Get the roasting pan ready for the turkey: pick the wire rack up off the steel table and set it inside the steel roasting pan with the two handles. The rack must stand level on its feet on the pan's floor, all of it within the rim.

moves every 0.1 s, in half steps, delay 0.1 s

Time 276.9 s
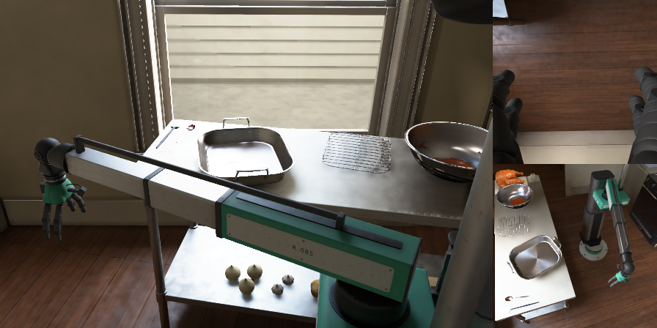C530 R361709524500600500481500402126t518426647i518574647m482574647r482426647e383647512

hold
R500500500503500507500
R502498499509500518500
R506494498517500528500
R505486496521500537500t500501500i500499500m500499500r500501500
R507474497525500546500t500503501i500496502m500496502r500504502
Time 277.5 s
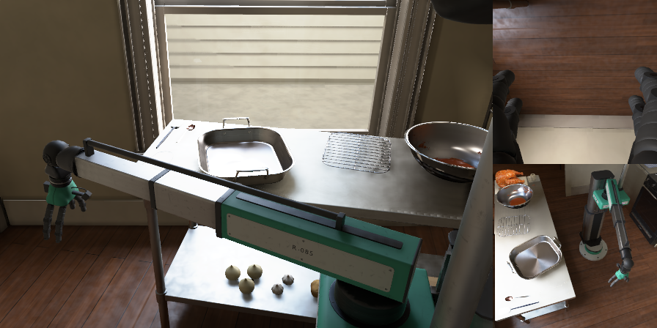C530 R361708524484598509480506402126t518426647i518574647m482574647r482426647e390647508

R514458499529502551500t500509503i500486504m500486504r500514504
R542446498527508552500t500503501i500498501m500498501r500502501
R579442499522516550500t500509502i500486503m500486503r500514503
R608446502513522544500t500499498i500504497m500504497r500496497
R623456506505526535500t500500498i500502497m500502497r500498497
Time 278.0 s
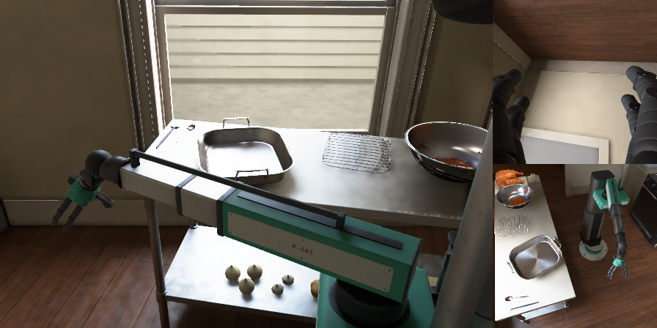C530 R372695525445577532467515407112t518435649i518563650m482563650r482437650e423647494

R628468508499526526500t500499498i500505497m500505497r500495497
R628476508497526520500t500504499i500499498m500499498r500501498
R628482510494528517500t500505499i500497499m500497499r500503499
R629488512490528517500t500505500i500496500m500496500r500504500
R630494513485530517500i500495500m500495500r500505500
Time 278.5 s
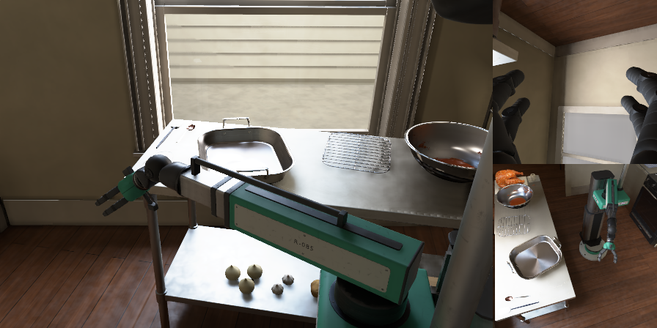C530 R404688527439566544445505417111t518437647i518564647m482564647r482436647e462647485

R629498516482532515500t500502500i500495500m500495500r500505500
R625500522479534519500i500495500m500495500r500505500
R623502529474538521500t500503500i500495500m500495500r500505500
R615502547471540524500t500505500i500495500m500495500r500505500
R604502569468542528500t500504500i500495500m500495500r500505500
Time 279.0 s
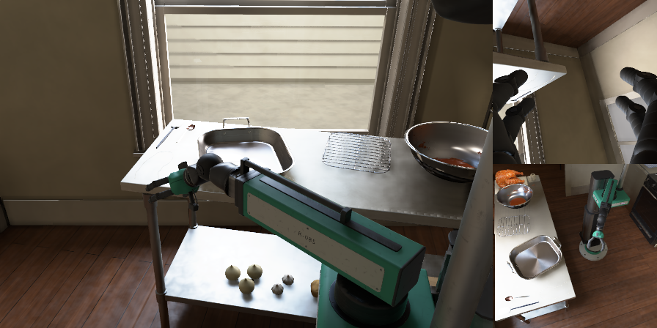C530 R442687534442564551422475443099t518442647i518557647m482557647r482443647e492647484

R600502579467542530500t500508500i500495500m500495500r500505500
R605500575467542530500t500503500i500495500m500495500r500505500
R611500568469542530500t500507500i500495500m500495500r500505500
R614500560469542530500t500502500i500495500m500495500r500505500
R618500555467542530500t500507500i500495500m500495500r500505500
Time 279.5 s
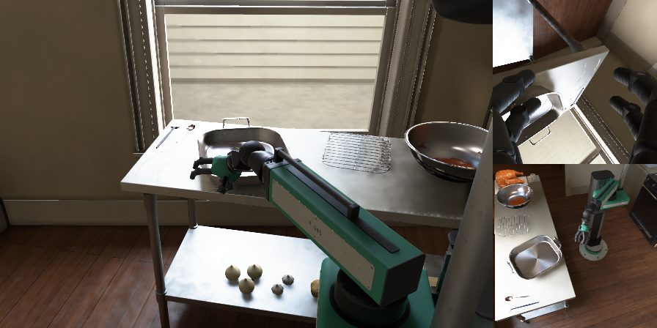C530 R471687555444564553421440489083t518450647i518549647m482549647r482451647e515647499

R622502547467540530500t500502500i500495500m500495500r500505500
R625502539468538532500t500507500i500495500m500495500r500505500
R628502529469538531500t500502500i500495500m500495500r500505500
R628500520468536532500t500507500i500495500m500495500r500505500
R627500517465534531500t500504500i500495500m500495500r500505500
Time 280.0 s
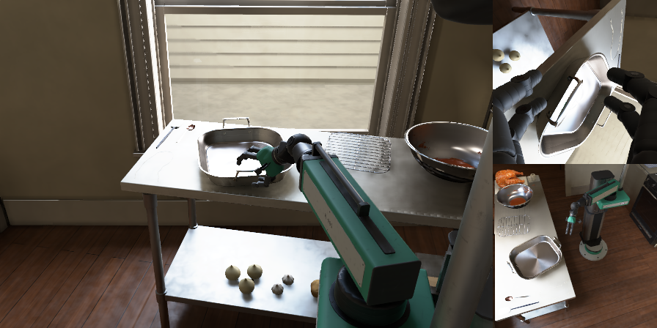C530 R506687566444564552447424537070t518457647i518542646m482542646r482458646e542648508

R621500534467532530500t500501500i500499500m500499500r500501500
R610500560468528528500t500506499i500489499m500489499r500511499
R602502580469522525500t500501500i500498500m500498500r500502500
R599502588468518523500t500507499i500491499m500491499r500509499
R598502590469516521500t500499500i500504500m500504500r500496500
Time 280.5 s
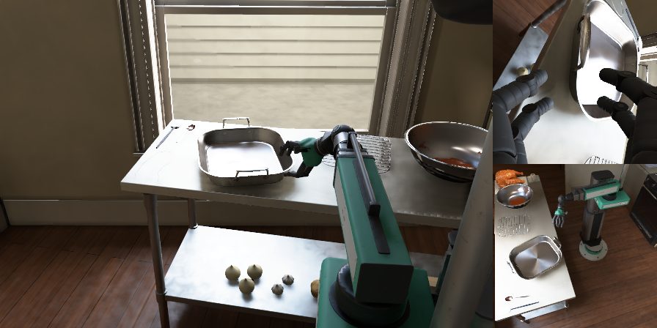C530 R534687578440564548479429567055t518463646i518534646m482534646r482466646e569648524

R594500592471514520500
R592500593471512518500
R592500597472512515500
R589500600472510515500
R584500600474508515500
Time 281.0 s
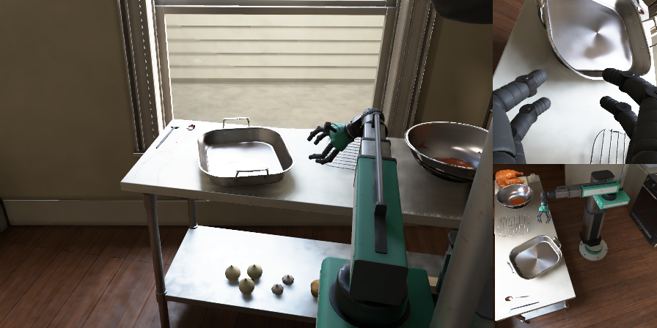C530 R562687606433564537502452588060t518462646i518538646m482538646r482462646e595647556

R583502603475508512500
R581502603475508512500
R581502603476508510500
R580500604478508509500
R578498605478510509500
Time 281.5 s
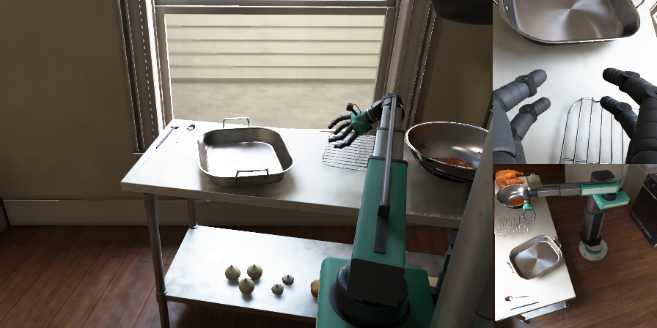C530 R585687634428564526513476596060t518462646i518538646m482538646r482462646e619648591

R576500606479510506500
R572500601481510505500
R566500592484510504500
R556500577488510503500
R544500562490510502500
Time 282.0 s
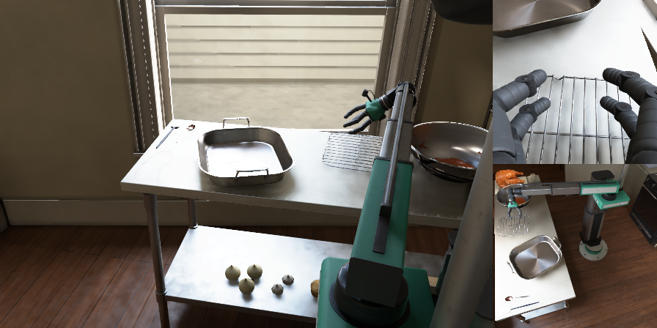C530 R603687660426564521522493597060t518462646i518538646m482538646r482462646e639648623

R534498547493508503500
R524498534496506501500
R514500518
hold
hold
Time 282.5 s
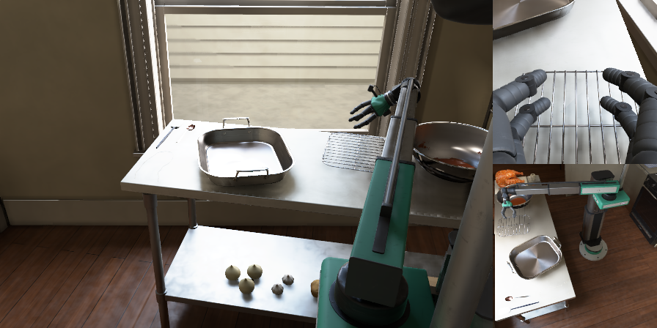C530 R611687671426564522528500596060t518462646i518538646m482538646r482462646e647648635

R500500500
R500504500
R500516500e499514503
R500532500e499530503
R500546500498500501500e499540503
R500556500e495544504
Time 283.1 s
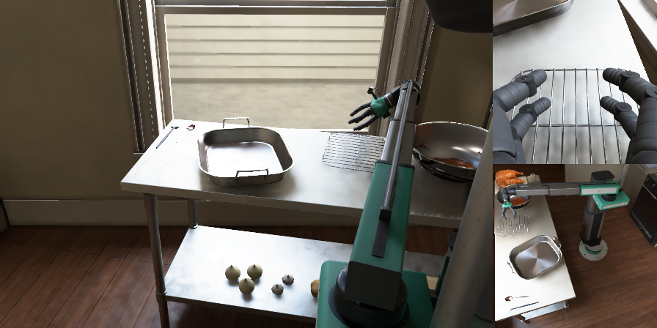C530 R611689671426564522528499596060t518462646i518538646m482538646r482462646e647651635

R500556500500500500500e494544502
R500552500e496544501
R500552500e498544501
R500552500e498544501
R500550500e500544500
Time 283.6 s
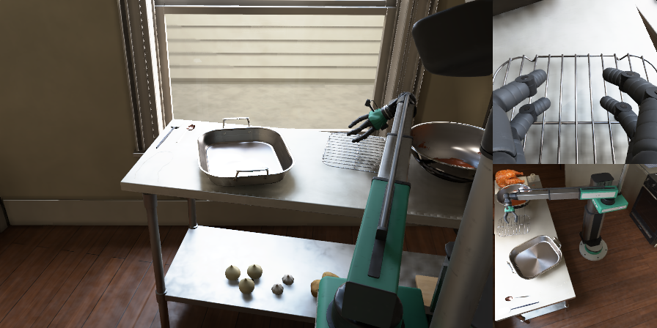C530 R611704671428566521528500596060t518462646i518538646m482538646r482462646e646664635

R500544500e502544499
R500534500e506540500
R500518500e504522500
hold
hold
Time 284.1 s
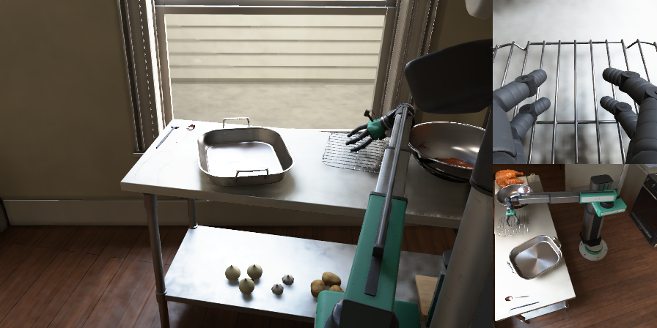C530 R611714671427564521528500596060t518462646i518538646m482538646r482462646e647674635

R500500500
R498504501499502498500
R496510501498502494500
R496514501497500493500
R496514501496500491500
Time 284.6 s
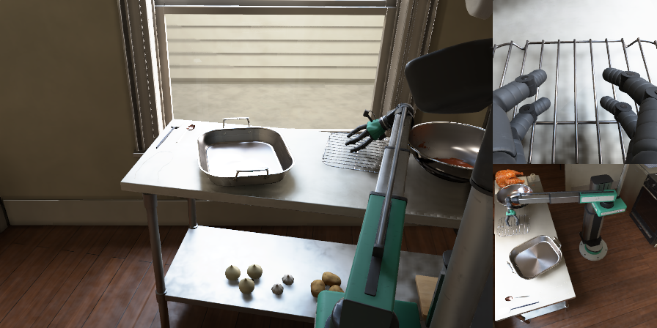C530 R610714672428566522529500596060t518462646i518538646m482538646r482462646e646674635

R496516501497500488500
R496518501497500488500
R498518501496500489500
R498516501496500491500
R498512501497500493500t500504501i500496501m500496501r500504501
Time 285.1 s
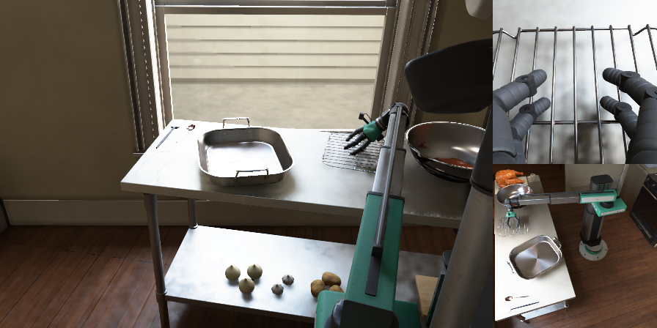C530 R610719672435573519529500596060t518462646i518538646m482538646r482462646e641674636

R498512501497500493500t500505501i500495501m500495501r500504501
R500512504t500505500r500504500
R500512506502500495500t500505500i500495500m500501500r500504501
R502506506503500501500t500499500i500501500m500500499r500499502
R501506504499500503500r500497502
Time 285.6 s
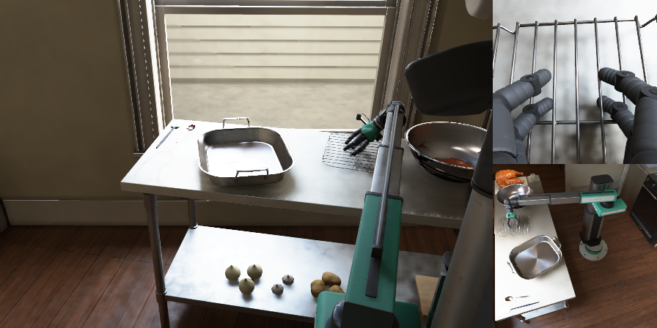C530 R610720671439577516529503596049t518468647i518533647m482533646r482468645e639674639

R501506504i500502500m500503501r500495501
hold
Rm500504502r500493500
Rt500506500i500495500m500503502r500499500
Rr500499500
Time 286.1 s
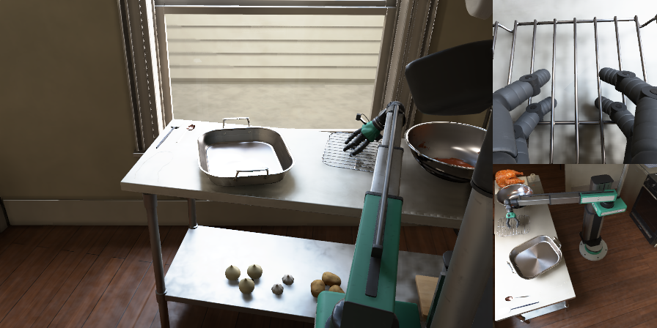C530 R610721672439577516528502596052t518466647i518534647m482531645r482469647e639674639

Rt500506500i500495500m500503501r500499500
Rt500506500i500494500r500499500
Rt500506500i500494500r500499500
R501504502t500506499i500494499
Rt500506499i500494499r500499500
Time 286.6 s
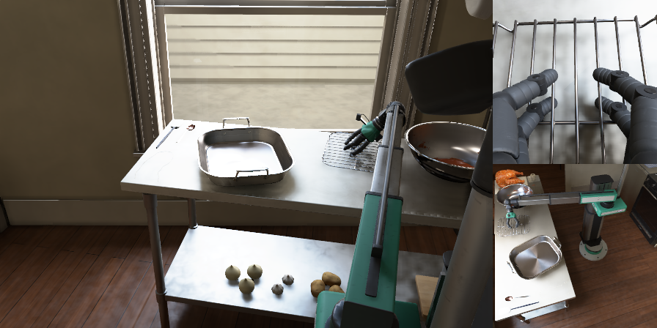C530 R610721672439577517529502596035t518475647i518527647m482532645r482470647e639674639

Rt500506500i500495500
Ri500496500
Rt500504500i500496500
Rt500505500i500495500
Rt500505500
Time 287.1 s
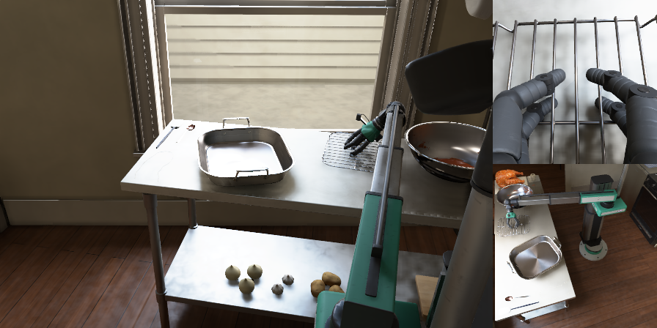C530 R610721672438577517528502596020t518483647i518520646m482532645r482471646e639674639

Rt500505500i500496500
Rt500505500i500495500
Rt500505500i500495500
Rt500505500i500495500
Rt500505500i500495500
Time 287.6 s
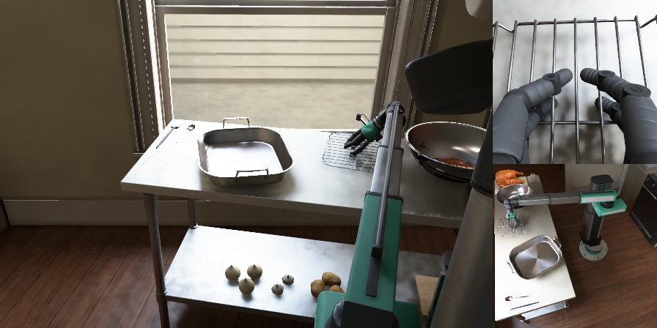C530 R610721672438577517528502596007t518490647i518514647m482532645r482471646e639674639

Ri500495500
Ri500495500
Ri500495500
Rt500505498i500494497m500496501r500506499
Rt500504498i500495497r500505499
hold
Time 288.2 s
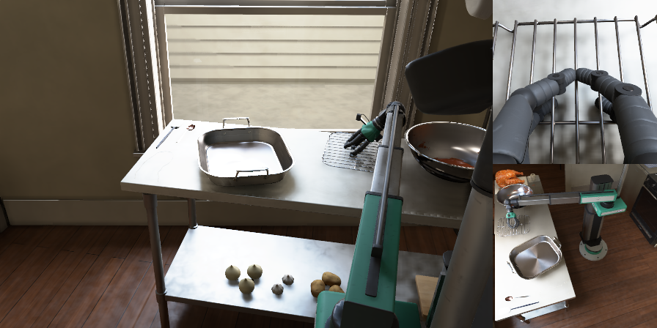C530 R610721672438577517528502596000t518495647i518508647m482532645r482471646e639674639

hold
hold
hold
hold
Ri500496498
hold
hold
hold
hold
Ri500496498
hold
Rt500502498
hold
hold
Rt500502499
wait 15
Ri500497499
hold
hold
hold
hold
hold
hold
hold
hold
hold
hold
R501498502
R501488502e502484506
R500472500e502470506
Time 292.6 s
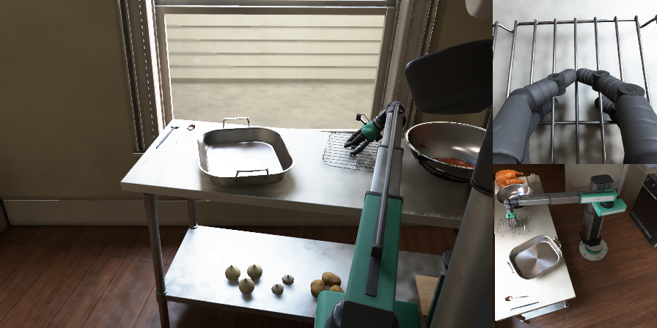C530 R610721672439577517529502596000t518495646i518508646m482531645r482472646e639674639

R499452498e505460502
R500442500e507456502
R501442502m500497499e507454502
R502446499e504456500
R501448497e502456499
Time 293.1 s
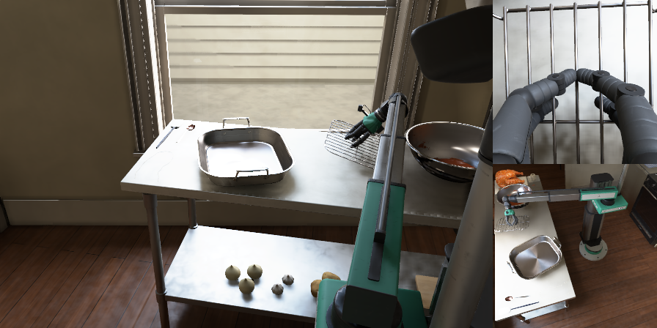C530 R610711672437576516528504596000t518495646i518508646m482531647r482472646e640663639

R502448499t500505497i500492496m500489497r500511497e502456499
R500448500t500511495i500484492m500481495r500520494e500456500
R500448500t500514493i500479489m500475493r500526492e500456500
R499448498i500479489m500478494r500523492e500456500
R500456500t500515493i500478489r500517494e497456499
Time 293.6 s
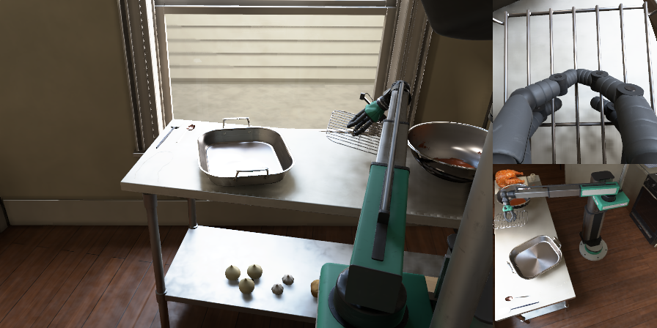C530 R610697672436575516528504596000t518498645i518506645m482522644r482480644e641651639

R500468500t500516493i500476488e493462503
R500484500t500516492r500510497
R502498499499500498500
R502502499i500474486
hold
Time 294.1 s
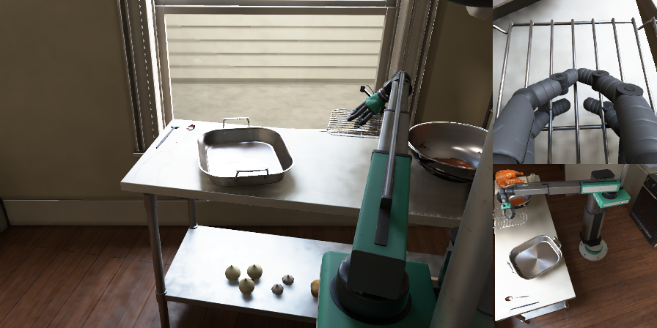C530 R610690672438577515529504596000t519498646i518508647m482517643r482487642e640643639

hold
R479498495499498498500
R456498492499496498500
R435498487502494499500
R421500486503492501500
R408498485503492501500
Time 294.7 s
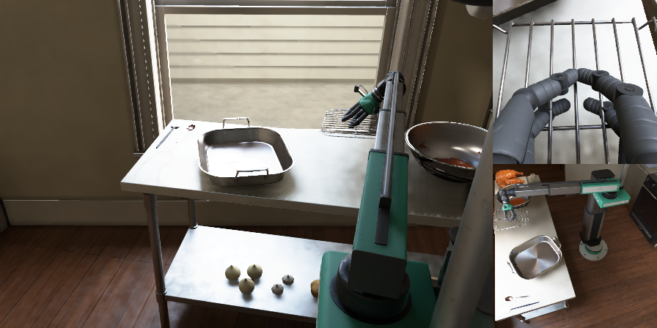C530 R601690671438577514526504597000t519498646i518508647m482517643r482487642e632643638

R398496482504490500500
R398494480505490502500
R396494481505490502500
R398494482505490502500
R396494481503490503500
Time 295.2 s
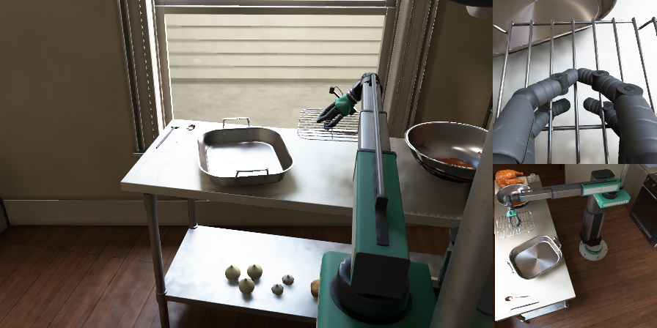C530 R574689665435575511517500599000t519498646i518508647m482517643r482487642e609643634

R396496481503490503500
R396498483503490501500
R396498483501490502500
R396498481500490500500
R398500480500490500500
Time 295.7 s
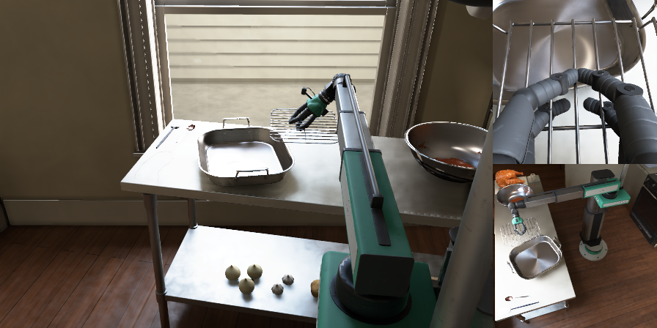C530 R548688661432573507508498600000t519498646i518508647m482517643r482487642e584643631

R396500481500490500500
R396500483500488500500
R396500483500488500500
R396500481500490500500
R398500480500490500500
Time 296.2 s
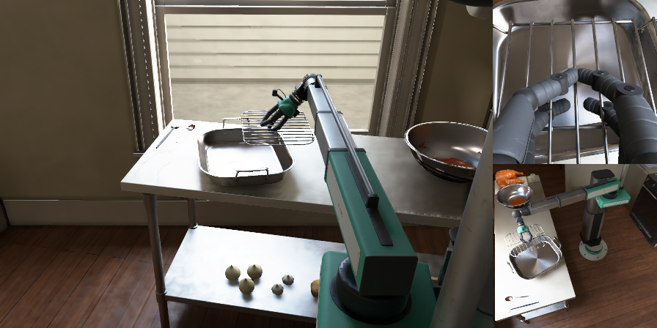C530 R516688655432573499497498600000t519498646i518508647m482517643r482487642e558643630

R405500483500490500500
R417500485500492500500
R432500486500494500500
R444500490500494500500
R461500494
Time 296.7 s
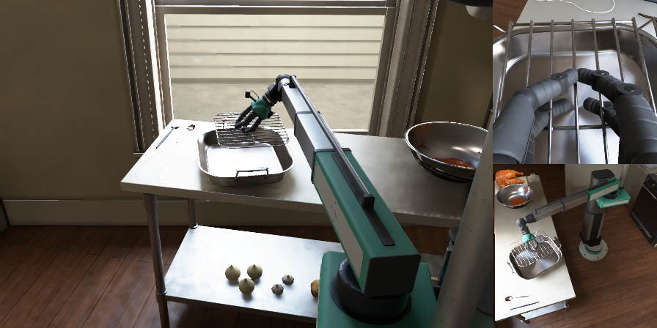C530 R492688650432573494489498599000t519498646i518508647m482517643r482487642e536643628

R474500495500498500500
R488500496
hold
hold
hold
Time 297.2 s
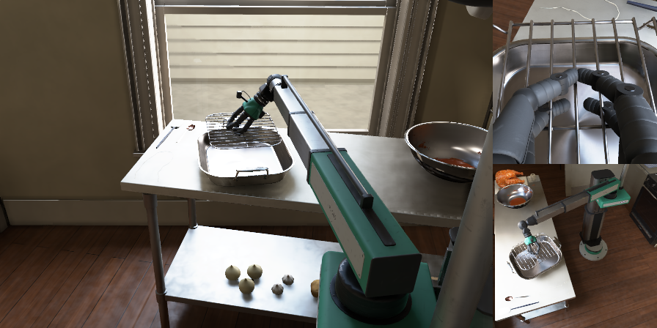C530 R485688648432573493487498599000t519498646i518508647m482517643r482487642e530643628

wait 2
R502508499e502510499
R502520499e502522499
R500536500e500534500
R500548500e496542500
R500556500e494544500
R500554500e496544500
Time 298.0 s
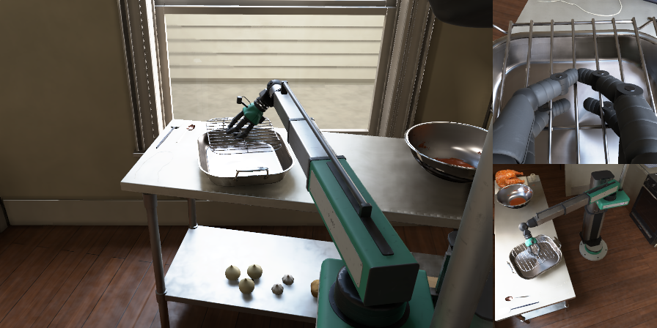C530 R486695648432573493487498599000t519498646i518508647m482517643r482487642e530650628

R500552500e497544499
R502552499501500502500e497544499
R502552499e497544499
R500550500e498544501
R500550500e498544501
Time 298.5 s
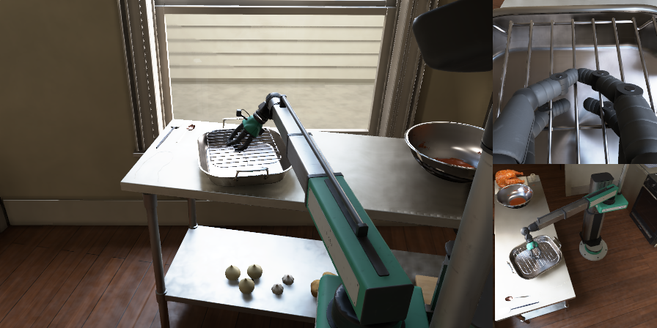C530 R486708648434574493487498599000t519498646i518508647m482517643r482487642e530662628

R500550500e498544501
R500546500e500544500
R500538500e505544502
R502524499e504528500
Re502510499
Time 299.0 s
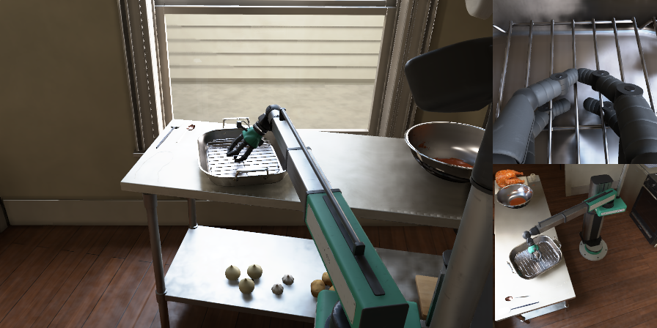C530 R485720649433573493487498599000t519498646i518508647m482517643r482487642e530675628

hold
hold
hold
Rt500514492i500476487m500490497r500508497
R500502500497500499500t500499498i500492495m500499501r500499501
Rt500484500i500514499m500510503r500487504
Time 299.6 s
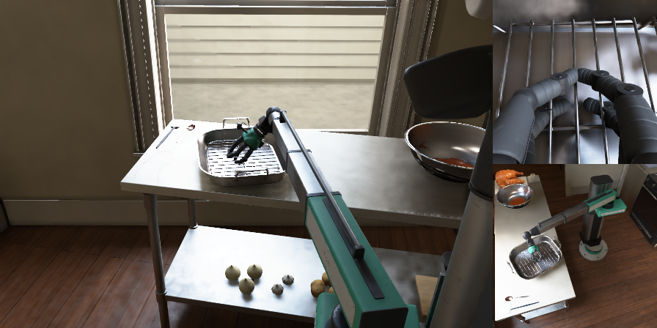C530 R485721648432573493487498599000t519498646i518508647m482517643r482487642e531676628

Rt500472501i500525500m500515504r500481504
R501504502497500499500m500517504r500480505
R501504502t500483501m500518504r500479504
R499504503498500501500t500490500i500509500m500518503r500480503
R498504501498500501500t500492500i500503500m500518503r500480503
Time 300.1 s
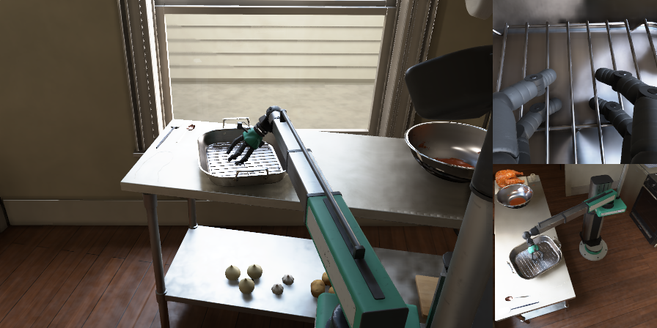C530 R486720648432573492487499599044t519472646i518531646m482525645r482475644e531676629

R499502503498500501500m500518502r500481503
R499500503499500503500t500497500i500503500m500521502r500479502
R499498503498500505500m500522501r500478501
R500496500m500522501r500478501
R500492500500500504500m500523500r500478500
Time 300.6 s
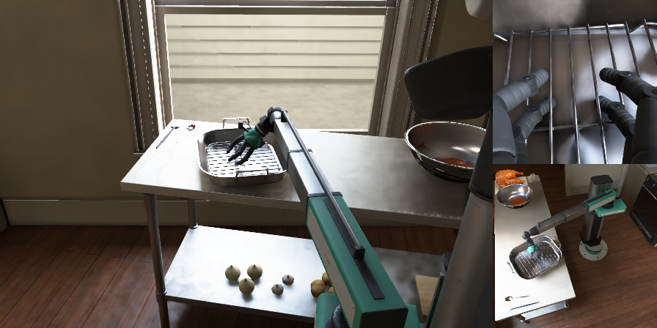C530 R486720649431571491487500599055t519464646i518535646m482531647r482468647e532676630

R500488500499500509500m500523499r500478499
R503488501499500509500m500522498
R503490501499500509500
R503486501499500509500m500514499r500488498
R501488502498498507500m500510500r500492499
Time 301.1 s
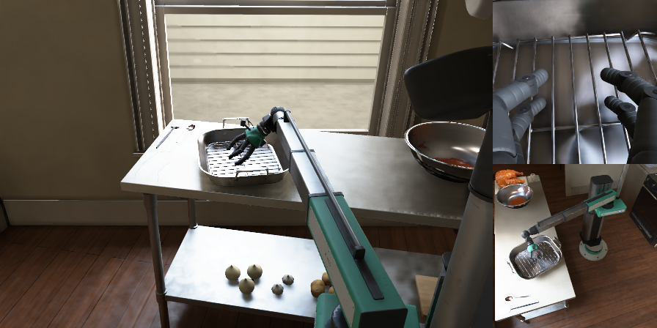C530 R486716648425566490488500599056t519463646i518536646m482545646r482455647e534676630

R501490502498498507500m500506500r500495499
R502492499500500504500m500503500r500498500
R500496500m500498500r500506500
Rm500490500r500512500
Rm500488500r500512500
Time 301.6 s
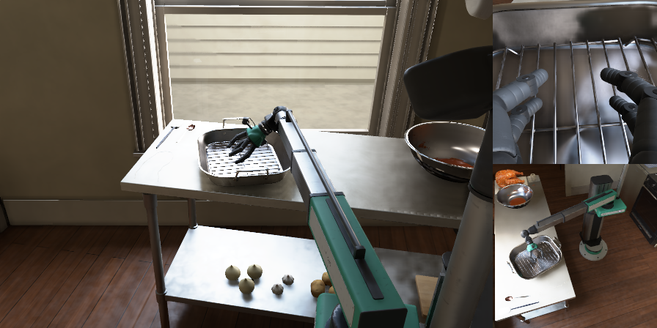C530 R486714649423563490487501599056t519463646i518536646m482549647r482453646e536676630

Rm500490500
R500498500m500494500
R500492500
R500480500e500480500
R500466500e500466500
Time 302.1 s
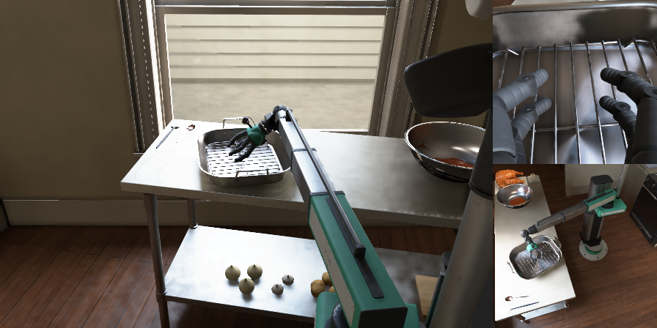C530 R486714649423563490487501599056t519463646i518536646m482537647r482463646e536675630

R500454500e502458499
R500444500e504456500
R500442500e506456500
R500446500e504456500
R500452500e502456499
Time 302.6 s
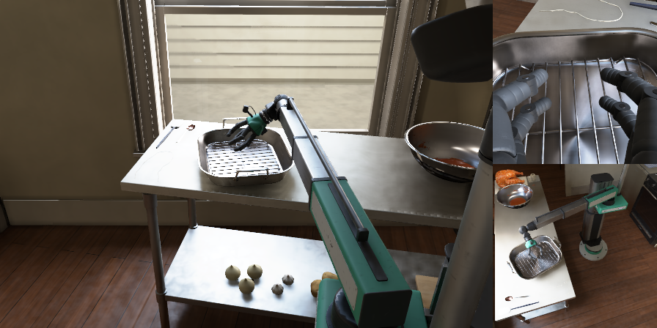C530 R486700649422561489487501599056t519463646i518536646m482537647r482463646e537664630

R500452500e500456500
R500448500e502456499
R500450500e502456499
R500450500e500456500
R500452500e500456500
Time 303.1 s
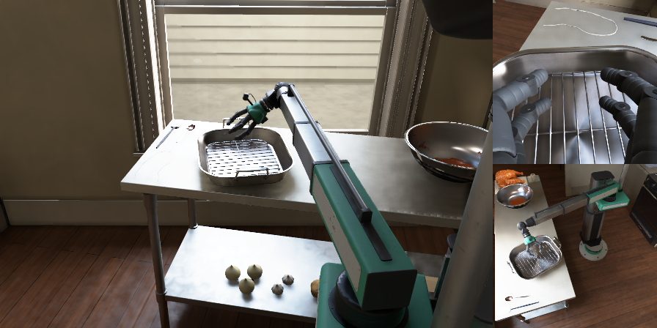C530 R486688649422561489487501599056t519463646i518536646m482537647r482463646e537652630

R500460500e497456499
R500474500e496468500
hold
R500500500
hold
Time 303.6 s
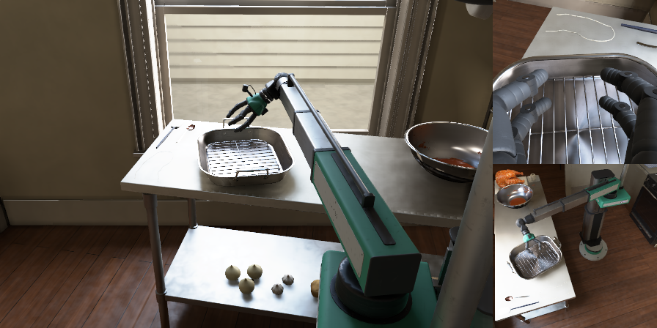C530 R486681649423563490487501599056t519463646i518536646m482537647r482463646e536642630

hold
R501500497t500499500i500502500m500501500r500499500
R504504483499506498500t500491500i500510500m500509500r500491500
R510508466498514494500t500482500i500518500m500518500r500483500
R516510447497520493500t500477500i500525500m500524500r500476500
R521514434496526491500t500473500i500526500m500527500r500473500
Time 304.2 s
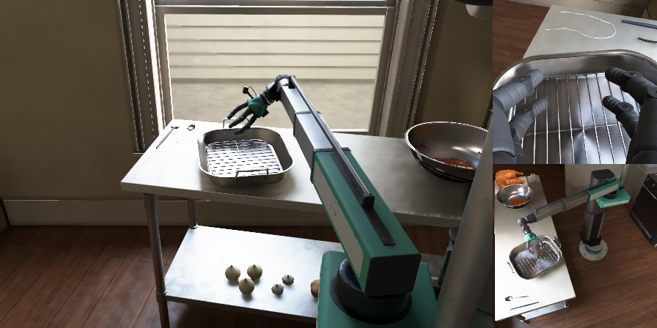C530 R487682645424564493492502600073t519455647i518544646m482544647r482456647e537643625

R528516423498532490500t500479500i500520500m500521499r500479500
R530514413498534490500t500489500i500513500m500513499r500487499
R533514410496534491500t500496500
R537512408499536492500i500502500
R539510407500536494500
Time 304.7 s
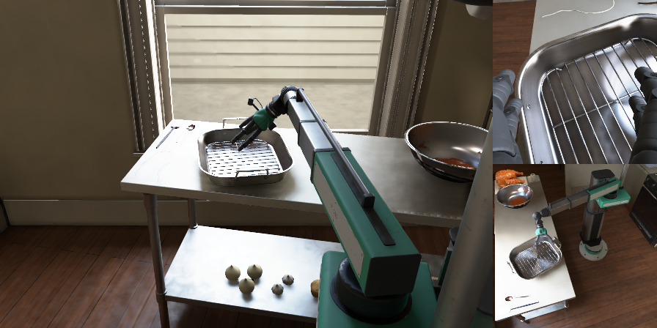C530 R495686624430571512521504598126t519426647i518574647m482574646r482427646e541643592

R538508406500536494500
R537506413500532496500
R535502420503528497500
R530500434503524497500
R523500448502520499500
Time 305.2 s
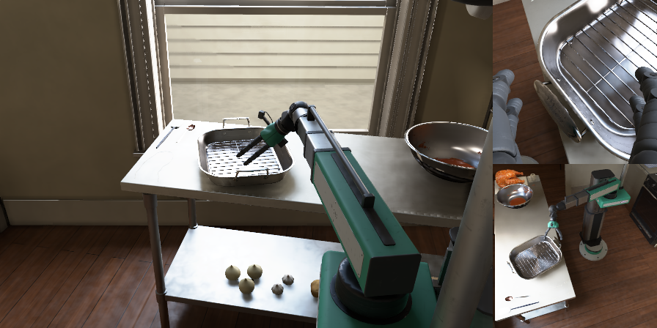C530 R506688600441573534551502586126t519426647i518574647m482574646r482426646e545643555

R514500464502514499500
R510500477502508499500
R506500487500504500500
hold
hold
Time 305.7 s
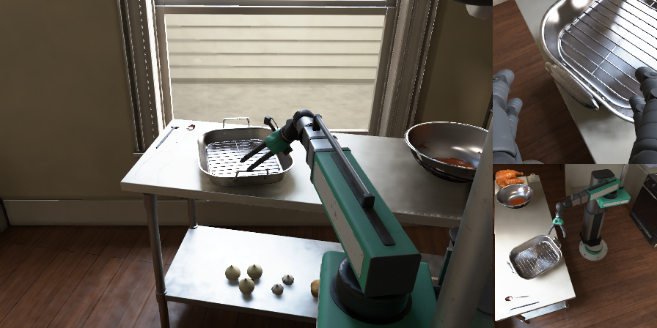C530 R511687591446573542561500579126t519426647i518574647m482574646r482426646e547643541

hold
hold
hold
hold
hold
